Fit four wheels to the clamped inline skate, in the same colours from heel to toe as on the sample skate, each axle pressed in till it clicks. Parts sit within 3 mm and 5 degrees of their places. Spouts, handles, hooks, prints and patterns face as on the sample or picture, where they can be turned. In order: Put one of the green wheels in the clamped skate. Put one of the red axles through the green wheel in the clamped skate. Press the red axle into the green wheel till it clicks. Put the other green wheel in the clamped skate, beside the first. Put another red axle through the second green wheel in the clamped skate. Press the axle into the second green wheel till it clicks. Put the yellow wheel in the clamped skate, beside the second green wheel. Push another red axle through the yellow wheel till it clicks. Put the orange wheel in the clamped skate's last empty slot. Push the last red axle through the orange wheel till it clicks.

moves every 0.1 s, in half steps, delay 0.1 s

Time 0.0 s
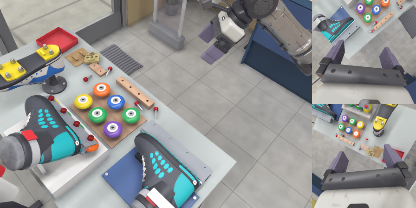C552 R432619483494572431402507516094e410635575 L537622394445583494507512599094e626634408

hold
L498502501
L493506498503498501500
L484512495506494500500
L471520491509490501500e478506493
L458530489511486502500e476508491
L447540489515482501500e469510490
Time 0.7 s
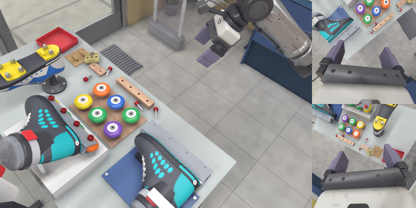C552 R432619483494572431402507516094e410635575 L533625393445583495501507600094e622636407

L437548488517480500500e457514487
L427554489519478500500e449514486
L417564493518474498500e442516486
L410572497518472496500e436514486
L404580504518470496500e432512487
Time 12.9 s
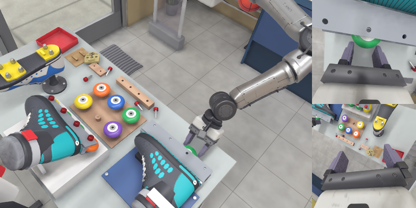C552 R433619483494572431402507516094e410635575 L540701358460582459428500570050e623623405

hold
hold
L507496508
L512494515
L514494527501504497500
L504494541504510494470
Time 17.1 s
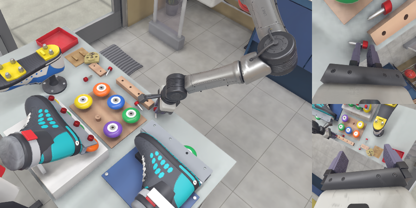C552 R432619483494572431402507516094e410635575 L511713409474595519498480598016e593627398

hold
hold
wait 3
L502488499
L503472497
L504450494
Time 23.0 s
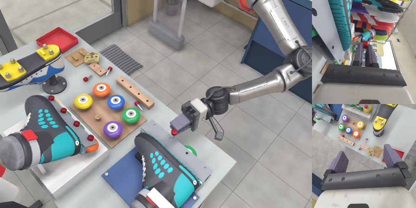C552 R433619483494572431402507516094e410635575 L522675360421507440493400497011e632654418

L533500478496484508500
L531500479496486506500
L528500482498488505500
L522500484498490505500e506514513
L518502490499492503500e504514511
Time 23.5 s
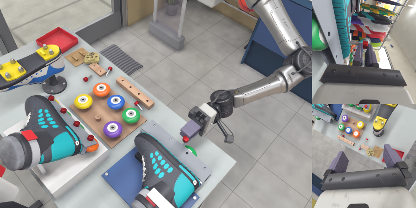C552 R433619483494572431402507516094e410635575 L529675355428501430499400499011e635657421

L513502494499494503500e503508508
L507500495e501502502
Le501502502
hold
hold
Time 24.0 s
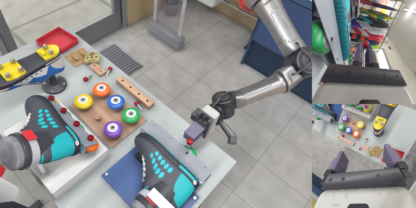C552 R432619483494572431402507516094e410635575 L531675354430500428500400500011e635658423

L500500500
hold
L500506500
L500514500
L500526500
L500532500
L501528502
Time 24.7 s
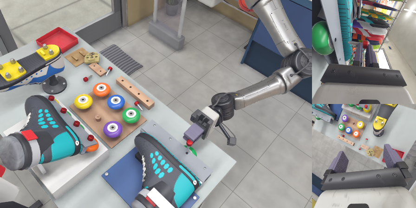C552 R433619483494572431402507516094e410635575 L531679354430500428500400500011e634662424

L500520500
L500510500
hold
hold
hold
hold
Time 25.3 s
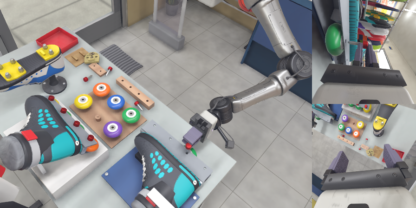C552 R432619483494572431402507516094e410635575 L531683354430500428500400500011e634664425

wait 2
L499502498
L499508498
L500510500
L500512500
L500512500
L500512500
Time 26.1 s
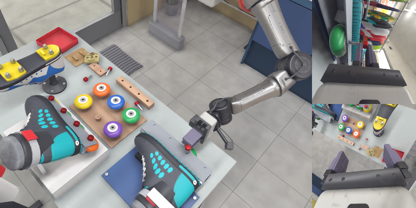C552 R433619483494572431402507516094e410635575 L531685354430500428500400500011e633666426

L501514502
L498512501500500500500
L498512501
L498512501
L498510501
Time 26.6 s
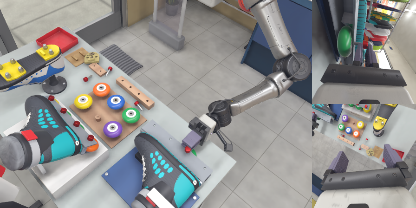C552 R433619483494572431402507516094e410635575 L531688354430500428500400500011e632669428

hold
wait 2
L499500503500500500510
L498500501500500500505
hold
hold
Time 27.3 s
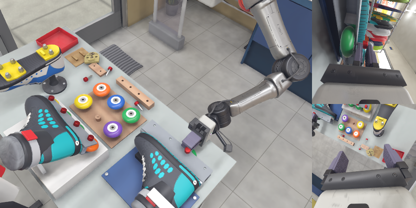C552 R433619483494572431402507516094e410635575 L531689354431500428500400500016e631669428

L503500503
L508498504
L509498507
L510500509
L507494508
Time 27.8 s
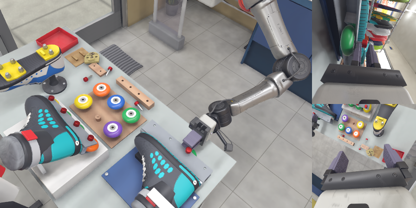C552 R432619483494572431402507516094e410635575 L532689355430500428500400500016e633668429

L503480503
L500470500
L499468496
L495476491
L488488483
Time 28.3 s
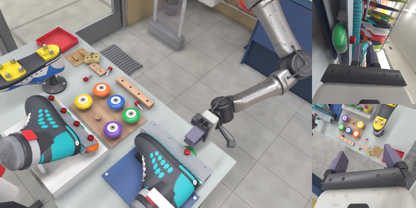C552 R433619483494572431402507516094e410635575 L533683355430500428500400500016e635664426

L484498478
L484500478
L491500486
L496500495
hold
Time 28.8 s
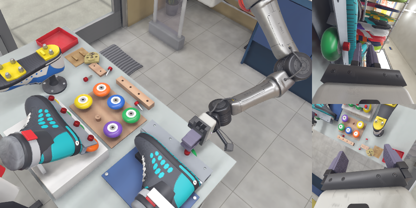C552 R432619483494572431402507516094e410635575 L530682351430500428500400500016e631665425

hold
hold
L502504499
L502508499
L500512500e498504501
L498512501
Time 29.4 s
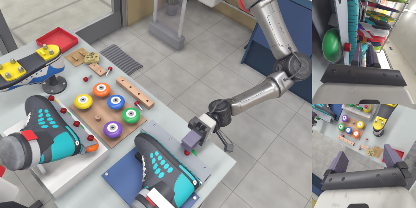C552 R433619483494572431402507516094e410635575 L530683351430500428500400500016e631666425

L500510500
L500510500
L500512500
L500514500
L500512500
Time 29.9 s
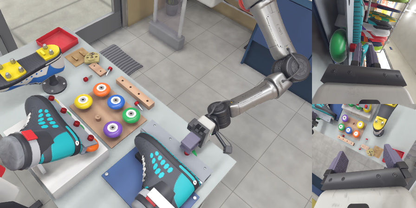C552 R433619483494572431402507516094e410635575 L530686351430500428500400500015e630669426

L500516500
L501520502
L501524502
L501528502
L501532502
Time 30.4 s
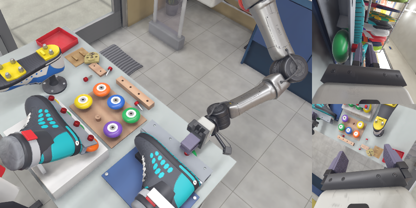C552 R433619483494572431402507516094e410635575 L530687351430498428501400501011e629670427

L501536502
L499502503500500500500
L500500500504500499500
R501500502
L498506501
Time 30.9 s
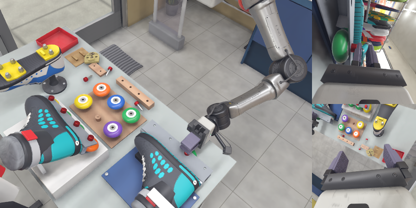C552 R433619483494572431402507516094e410635575 L530686351430498428501400501014e629670427

hold
hold
L504500505501500497500
L508492512
L511484526500500494500
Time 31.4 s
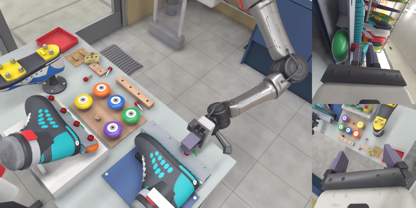C552 R432619483494572431402507516094e410635575 L531686352431500428500400501016e631668427

L509478537495502485540
L496480554490502470540
L482488570482502455540
L469498587478506442540
L459504595476512432540
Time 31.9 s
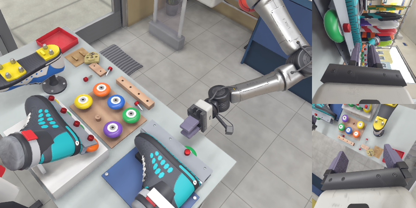C552 R433619483494572431402507516094e410635575 L528682368431514429469406512032e636653420

L450508594475516426540
L441514586473520427538
L432522579475524428500
L423530571475528428500
L415536561478534429500
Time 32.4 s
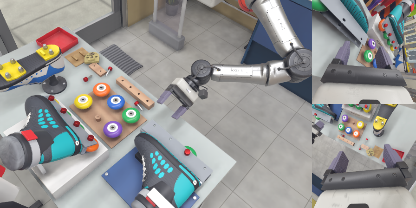C552 R433619483494572431402507516094e410635575 L512687390437542435424449541077e622654413

L411540554479536433500
L413540543482534441500
L422540531485532450500
L441536518490524465500
L462530507495516479500
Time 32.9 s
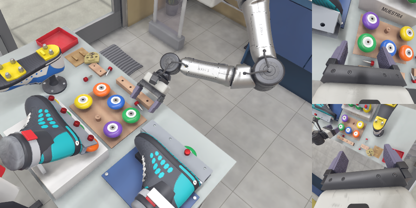C552 R432619483493572431402506516094e410635575 L491697400446562444426496567079e595658408

L481524500499508490500
L490516497
L497508497
hold
hold
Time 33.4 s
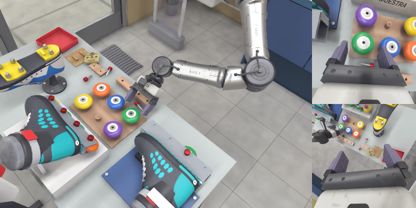C552 R433619483494572431402507516094e410635575 L488701400446564445428500570079e592659408

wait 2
L499506496
L497512492
L493520492
L490528491
L489534491
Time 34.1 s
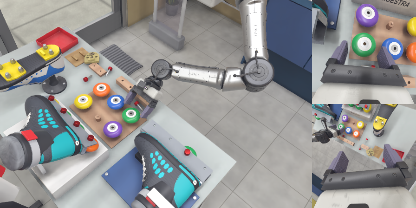C552 R433619483494572431402507516094e410635575 L487705398446564445428500570079e591661409

L490532491
L493524492
L496514495
hold
L500502500
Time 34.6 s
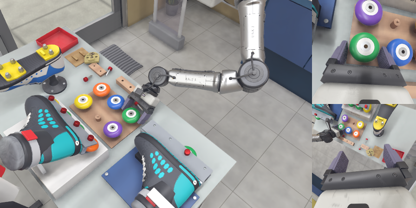C552 R433619483494572431402507516094e410635575 L485710397446564445428500570079e589663410

L500500500500500500460
L500500500500500500460
L499500498500500500460
L499500498500500500460
L500500500500500500490
L500500500500500500490
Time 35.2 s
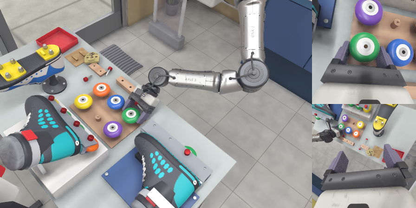C552 R433619483494572431402507516094e410635575 L485710396446564445428500570069e589663410

L500500500500500500490
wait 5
L500488500
L500474500
L504452499e506472485
L515438499
L544442498
L575458495
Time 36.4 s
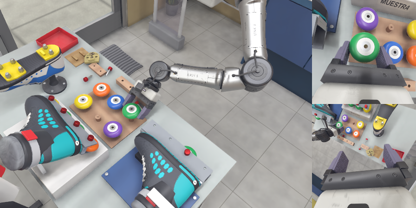C552 R432619483494572431402507516094e410635575 L487700396446564445428500570069e594656407

L607474486
L624488474
L625502459
L613512448
L592518443
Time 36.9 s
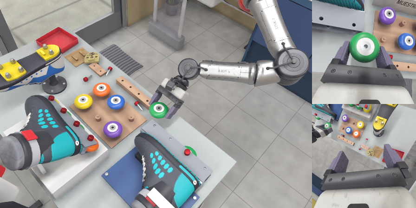C552 R433619483494572431402507516094e410635575 L517696390446564445428500570069e623644409

L569522442
L537522449
L511516458
L495508472
L488504483
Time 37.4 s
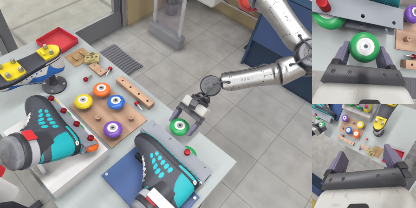C552 R433619483494572431402507516094e410635575 L529701377446564445429500570069e629641411

L491502493
L497500497
hold
hold
hold
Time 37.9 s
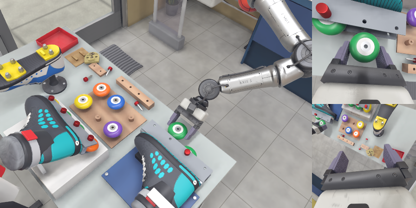C552 R433619483494572431402507516094e410635575 L527701375446564445428500570069e628641410

L497500497
L493500492
L485500486
L480500479
L478500478
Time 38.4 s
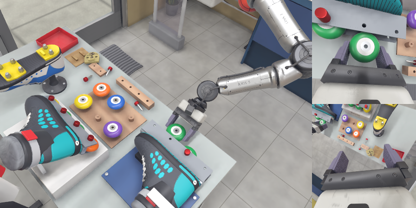C552 R433619483494572431402507516094e410635575 L525701372446564445428500570069e625642410

L478498478
L483498482
L490500491
L496500495
hold
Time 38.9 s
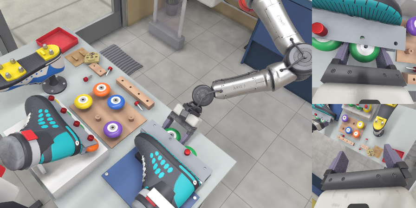C552 R433619483494572431402507516094e410635575 L521701369446564445428500570069e621643408

hold
hold
L500498500500500500510
L500498500500500500505
hold
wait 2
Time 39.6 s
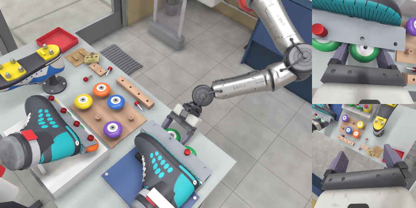C552 R433619483494572431402507516094e410635575 L521701368446564445428500570074e621643408

hold
L503502503
L510504509
L517506519
L527510529
L528510531500500500476
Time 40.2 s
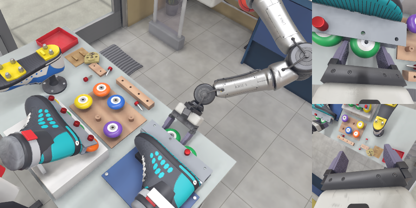C552 R432619483494572431402507516094e410635575 L524702372446564445428500570074e624643410

L522508522
L511504513
hold
L502500499
L501500496
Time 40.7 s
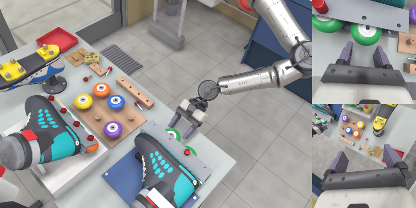C552 R432619483494572431402507516094e410635575 L527703375446564445428500570050e627642411

L499500490
L495498487
L494496483
L493494481
L494496483
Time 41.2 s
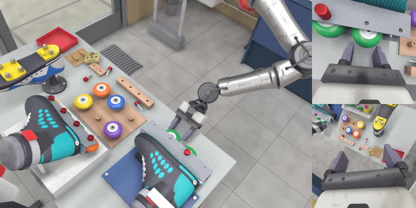C552 R433619483494572431402507516094e410635575 L526702372446564445428500570050e626642410

L496498489
hold
hold
hold
L506498506
L512494517
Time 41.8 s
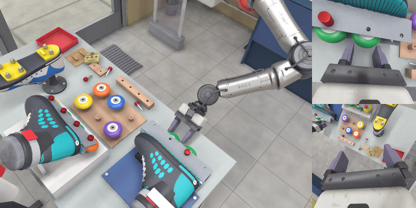C552 R433619483494572431402507516094e410635575 L526702370446564445428500570050e626642410

L512492530505500496500
L501490540512502492470
L474490553521506486500
L447490567531508479500
L424492581541508473500
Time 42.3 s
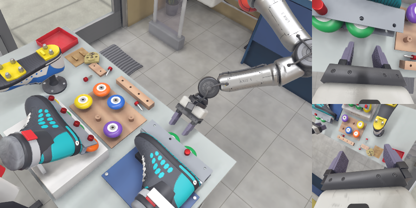C552 R433619483494572431402507516094e410635575 L524700381450574454430497571041e623640408

L411494590546510469500
L404496590550512466500e373506468
L400498585550512466500
L405500573546510469500
L414504564541508473500
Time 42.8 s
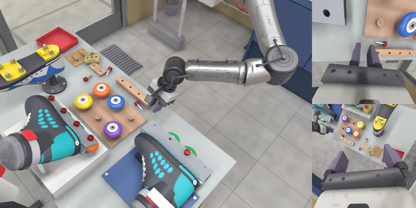C552 R433619483493572431402507516094e410635575 L500699403473596495435486574020e590643401

L435508546529506479500
L457512530519504487500
L479514514
L493514505504500499500
L500512500
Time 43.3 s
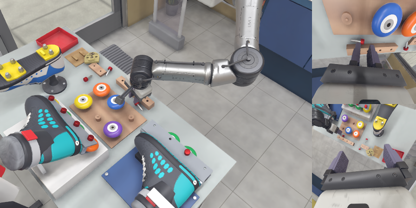C552 R432619483494572431402507516094e410635575 L487701412486598515436480574020e575646403

hold
hold
hold
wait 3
L500504500
L501512502
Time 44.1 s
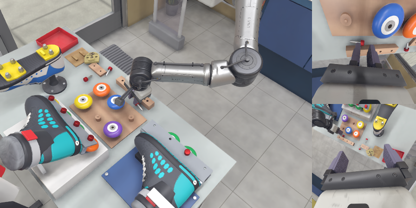C552 R433619483494572431402507516094e410635575 L487703412486598515435479574020e575646403

L499522503
L499530503
L497534503
L497534503
L499524503
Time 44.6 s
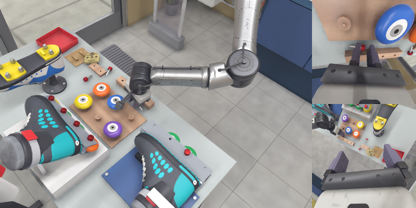C552 R433619483494572431402507516094e410635575 L487710413486598516435479573020e574650405

L500514500
L500506500
hold
L501500502500500500480
L500502500
hold
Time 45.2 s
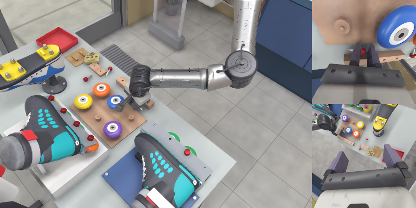C552 R433619483494572431402507516094e410635575 L487712413486598515435479574020e573651405

L500500500
hold
hold
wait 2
L500490500
L501476497
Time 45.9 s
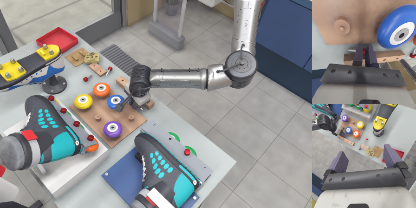C552 R433619483494572431402507516094e410635575 L487712413487598515435480574011e573651405

L504458494498498501500
L509446489494492502500
L512448479489480504500
L519456470484468508500e538472487
L526460459475454513500e549472487
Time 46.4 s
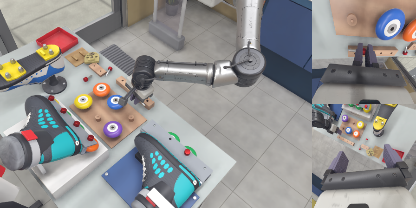C552 R432619483494572431402507516094e410635575 L490700409482598506426483566011e579645402

L532460451470444519500
L535460448469438528500
L536462445471438531500
L536466445472440535500
L534468446474442541500
